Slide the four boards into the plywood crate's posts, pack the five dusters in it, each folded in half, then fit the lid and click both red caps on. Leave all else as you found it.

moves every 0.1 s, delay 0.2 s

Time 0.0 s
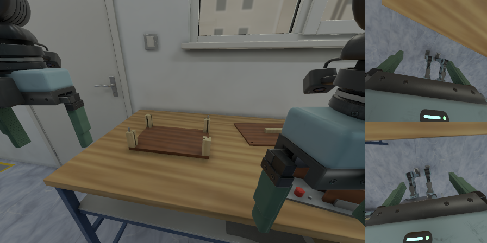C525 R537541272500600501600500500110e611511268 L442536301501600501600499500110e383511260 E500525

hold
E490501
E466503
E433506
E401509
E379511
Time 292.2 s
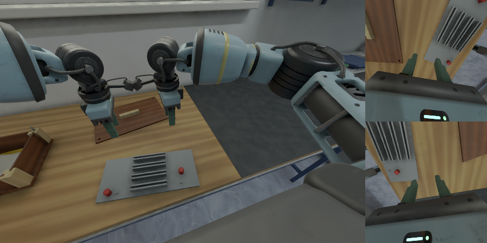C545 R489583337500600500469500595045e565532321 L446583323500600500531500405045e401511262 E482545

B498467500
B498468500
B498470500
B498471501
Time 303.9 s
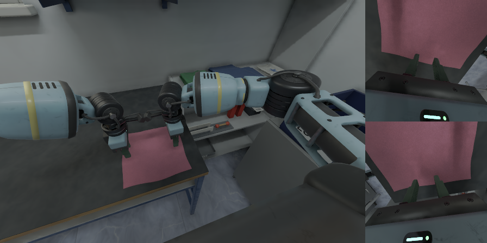C545 R492613334500600500470500595040e567546321 L449614321499600500529501404036e402525268 E482545

R500508500 L500511500
R500504500 L500506500
hold
hold
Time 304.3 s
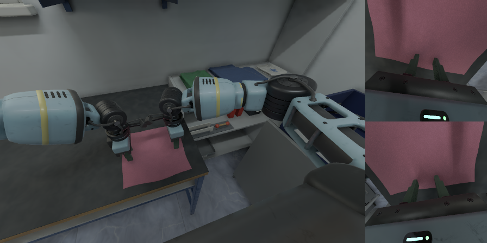C545 R492617335500600500470500595040e567549321 L449620321499600500529500404036e403528270 E482545

hold
L500500500
L500501500
L500502500
L500503500
hold
L500502500
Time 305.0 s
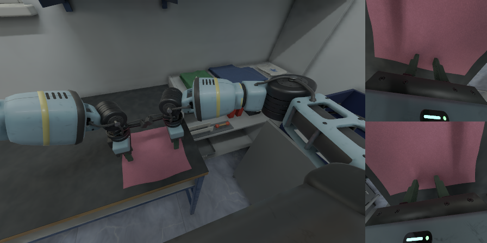C545 R492617334500600500470500595040e567549321 L449620321499600500529501404036e403529270 E482545

L500503500
hold
L500502500
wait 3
R500500501 L500502500500500500490
L500502500500500500490
L500502500500500500490
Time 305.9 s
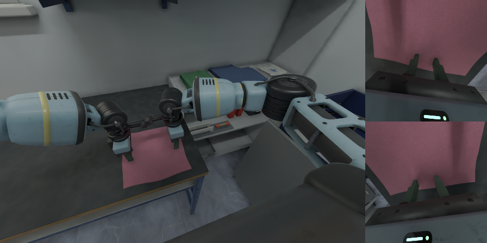C545 R492617334500600500470500595040e567549321 L449620321500600500529501404036e403529270 E482545

L500502500500500500490
L500502500500500500490
L499502500500500500492
L499502500500500500492
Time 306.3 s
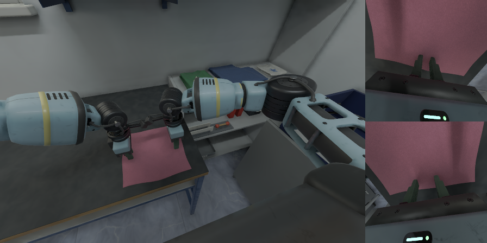C545 R492617335500600500470500595040e567549321 L449620321500600500529500404017e403529270 E482545

hold
L500502500500500500495
hold
hold
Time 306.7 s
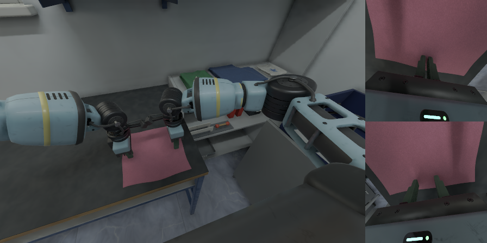C545 R492617335500600500470500595040e567549321 L449620321500600500529500404006e403529270 E482545

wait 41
R499502500501500500500 L500500499
R499503500 L500498499500499500500
R499503499 L500497500
R499503499 L500495500500500500520
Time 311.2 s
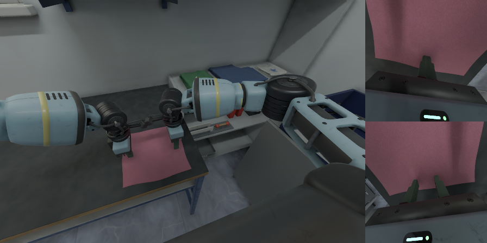C545 R492618335500600501470499595040e567549321 L449620321500600500530500404000e403529270 E482545

R499503500500500499500 L501495500
R499503500 L502496501500500500540
R499503500 L502497501500499500529
L502498501
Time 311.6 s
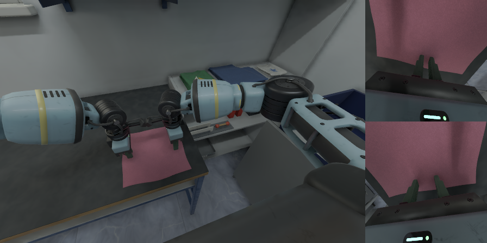C545 R491619334501600501470500595040e566550321 L449618321500600500530500405021e403528270 E482545

R500501500 L502499501
hold
L500500500
hold
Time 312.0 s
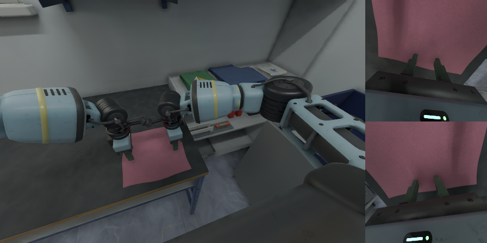C545 R491620334501600501470500595040e565550321 L450618321500600500531501405042e404528270 E482545

hold
R500502500
R500503500
R500503500
R500504500
hold
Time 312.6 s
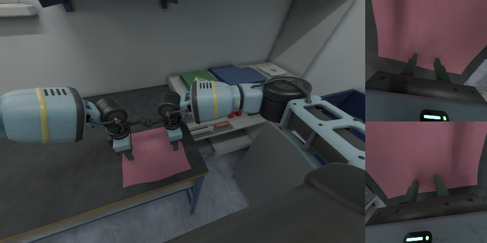C545 R491620334501600501470500595040e565551321 L450618321500600500531501405042e404528270 E482545

hold
hold
R500503500
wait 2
R500503500500500499490
R500503500500500499490
R500503500500500500490
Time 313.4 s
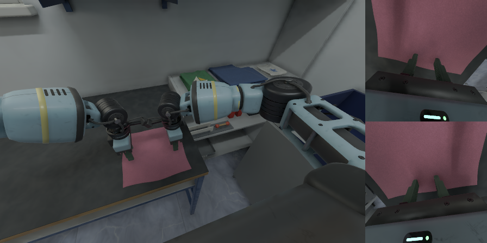C545 R491620335501600501470499595040e565551321 L450618321500600500531501405042e404528270 E482545

R500504499500500500490 L500500500
R500504499500500500490
R501503500500500500490
R501503500500500500490
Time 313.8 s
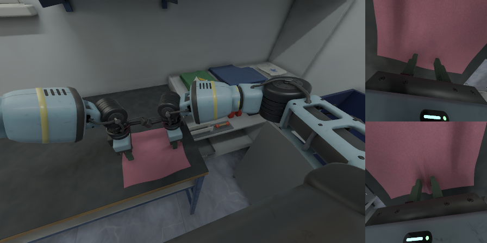C545 R491620335501600501470499595022e565551321 L450618321500600500531501405042e404528270 E482545

R500504501500500500494
R500503501500500500495
hold
hold
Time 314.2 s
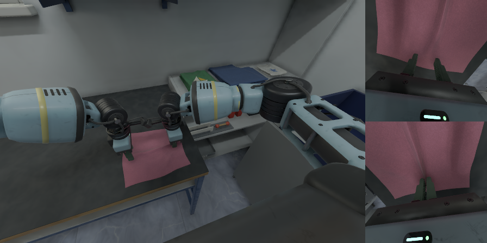C545 R491620334501600501470499595004e565551321 L450618321500600500531501405042e404528270 E482545

R501504500
hold
hold
R500503501
hold
hold
hold
R501504501
hold
hold
R500503501
hold
hold
hold
R501504501
hold
hold
R500503501
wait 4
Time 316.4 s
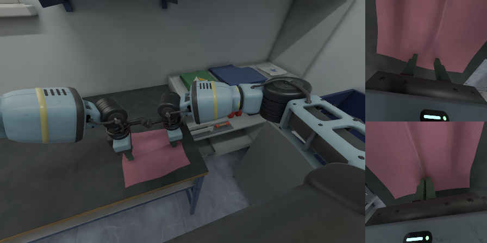C545 R491620334501600501470499595003e565551321 L450618321500600500531501405042e404528270 E482545

R501504501
hold
hold
R500503501
hold
hold
hold
hold
R501504501
hold
hold
R500503501
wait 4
R501504501
hold
hold
L500503501499501499500
L500506501
R500504501500500499500 L499506501
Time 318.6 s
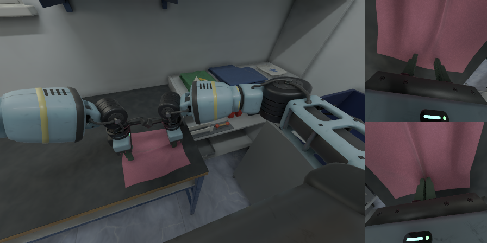C545 R491620334501600501470499595003e566551321 L450618321500600500531500405042e404528270 E482545

L500505501
L500503501
hold
hold
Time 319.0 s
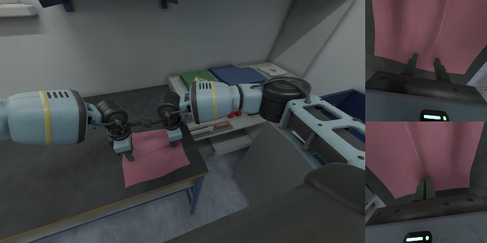C545 R491620334501600501470499595003e565551321 L450620321500600500530500405042e404530271 E482545

hold
L500502500
L500503500
L500504501
L500504501
hold
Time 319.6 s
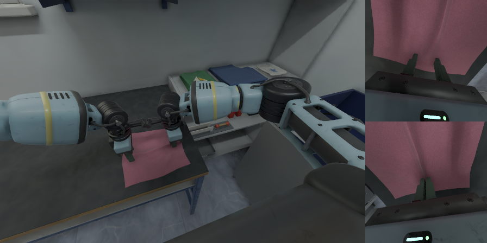C545 R491620334501600501470499595003e565551321 L450620322500600500530500405042e404530271 E482545

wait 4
L500503501500501500490
L500503501500501500490
L500503500499500500490
L500503500499500500490
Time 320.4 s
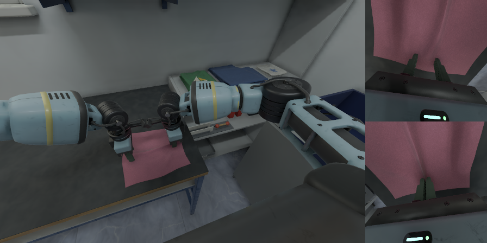C545 R491620335501600501470499595003e565551321 L450620322500600500530500404036e404530271 E482545

L500503500500500500490
L500503500500500499490
L500504500499500500490
L499504500499500500490
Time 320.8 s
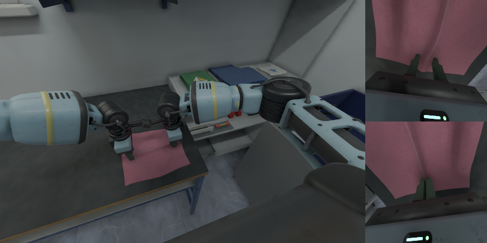C545 R491620334501600501470499595003e565551321 L450620322500600500529500404026e404530271 E482545

L500503499500500500492
L500503499500500500493
hold
L499504500499500500495
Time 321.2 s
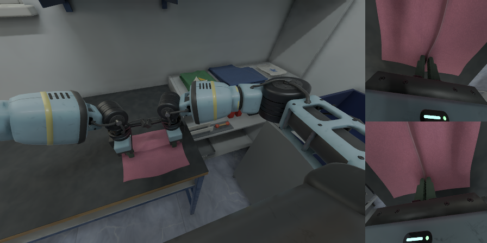C545 R491620334501600501470499595003e565551321 L450620322500600500529500404008e404530271 E482545

hold
hold
hold
hold
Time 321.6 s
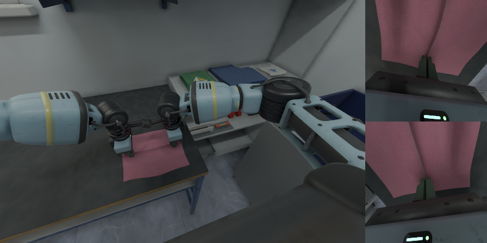C545 R491620335501600501470499595003e565551321 L450621322500600500529500404002e404530271 E482545

R500498500499500500500 L500497500
R499491500499500501500 L500491500
R499481500500500501495 L501482500500499500500
R499475499 L501476500
R499473500 L501472500
R500473500499500500500 L501472500
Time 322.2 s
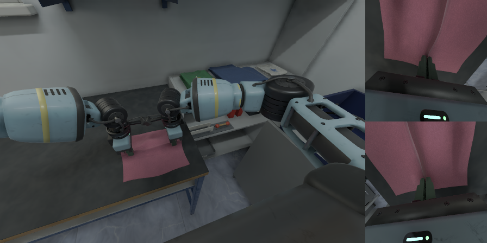C545 R491616334501600500470500595002e566549321 L450616321500600500530500405002e404528270 E482545

R500472500 L500472501
R500472500 L500472500
R500472500 L500472500
R500472500 L500472500
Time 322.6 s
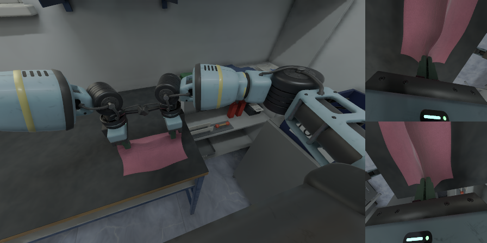C545 R491604334500600500470500595002e567543321 L451604322500600500530500405002e403521267 E482545

R500472500 L500472500
R499473500 L499472499
R499472500 L499472499
R498472499 L499472499
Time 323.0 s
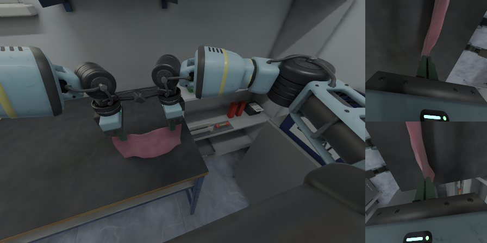C545 R491591334500600500470500595002e567537321 L451591322500600500530500405002e402515265 E482545

R498472498 L499472499
R499472498e499482497 L498472499
R499472499 L498472499
R498473499 L499473498e503486494
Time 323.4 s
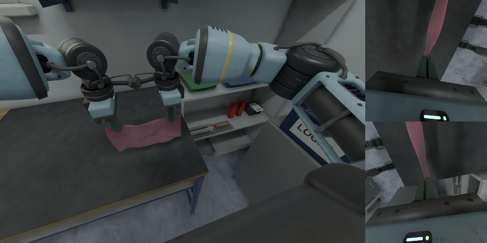C545 R490579334500600500470500595002e566531320 L450579321500600500530500405002e402510262 E482545

R498475499 L499475499
R499479499 L499478499
R499484499 L499484499
R499489500 L499489500
